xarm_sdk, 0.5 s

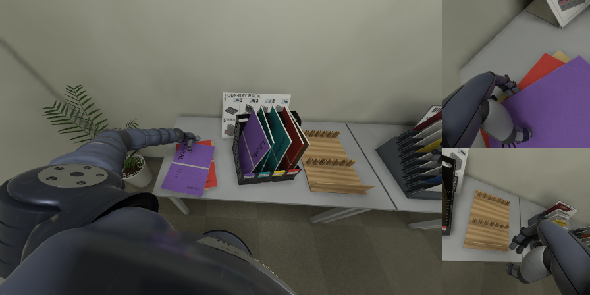R 513 -382 1247, -9 0 -100, 99 -5 -9, 22, tips 15 28 124, 23 65 125, 6 65 125, -10 40 66, -22 39 60. L 547 451 782, -8 -7 -99, -96 -28 10, 67, tips 15 -6 124, 24 -88 125, 7 -89 125, -10 -40 66, -21 -39 60. Base. Head 26 54. Camera 116 32 1564, 52 25 -81, 43 -90 0
right.set_servo_cartesian([513.5, -382.0, 1246.9, -175.0, 0.3, 87.0])
right.set_gripper_position(196)
right.move_thumb(14.8, 28.1, 124.5)
right.move_index(23.5, 64.9, 125.2)
right.move_middle(6.3, 65.5, 125.5)
right.move_ring(-9.7, 39.7, 66.4)
right.move_little(-21.6, 39.1, 59.6)
left.set_servo_cartesian([547.3, 450.8, 781.8, 174.5, -2.3, -73.4])
left.set_gripper_position(595)
left.move_thumb(15.1, -6.0, 124.3)
left.move_index(23.6, -87.9, 125.4)
left.move_middle(6.8, -88.6, 125.3)
left.move_ring(-10.1, -40.2, 66.1)
left.move_little(-21.3, -39.3, 59.5)
base.move(0.0, 0.0, 0.0)
head.move(25.7, 54.4)

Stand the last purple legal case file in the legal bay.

right.set_servo_cartesian([513.0, -382.0, 1247.2, -175.1, 0.3, 87.0])
right.set_gripper_position(195)
right.move_thumb(14.6, 28.2, 124.5)
right.move_ring(-9.7, 39.6, 66.1)
right.move_little(-21.3, 39.2, 59.1)
left.set_servo_cartesian([489.6, 424.1, 792.8, 174.1, -2.4, -73.6])
left.set_gripper_position(578)
left.move_thumb(15.1, -8.5, 124.3)
left.move_index(23.5, -87.3, 125.4)
left.move_middle(5.8, -87.4, 125.3)
left.move_ring(-10.2, -40.1, 66.0)
left.move_little(-21.0, -39.4, 59.6)
head.move(25.8, 54.5)
